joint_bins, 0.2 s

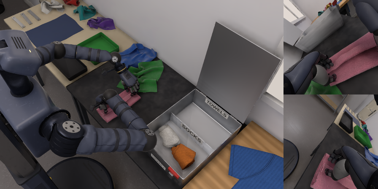R joints 57 26 -90 108 57 -53 -2, 370 39 829, 0 -8 -100, 8 99 -8, 25, tips 15 27 124, 21 67 125, 4 66 125, -13 66 122, -27 69 109. L joints 61 26 -81 69 103 -50 -60, 560 32 829, 1 -9 -100, -5 100 -9, 25, tips 15 -27 124, 21 -67 125, 4 -67 125, -12 -66 121, -28 -68 110. Torso joints 736. Base. Camera -37 -738 2062, 41 46 -79, 73 -68 -1

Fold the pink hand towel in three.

122 129 131 126 129 143 122 64 128 128 128 128 128 128 128 128 128 128 128 128 128 128 128 136 129 120 131 117 122 142 64 128 128 128 128 128 128 128 128 128 128 128 128 128 128 128 128 128 128 128
